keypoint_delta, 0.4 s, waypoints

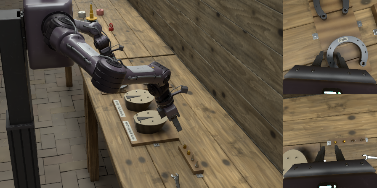R 161 916 1522, 41 91 10, 24 0 -97, 32. L -121 995 2164, 37 93 -4, -11 0 -99, 44. Camera 1029, 1 45 89, 100 -2 0

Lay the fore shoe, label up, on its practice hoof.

R499500500 L501503499505500540496500461
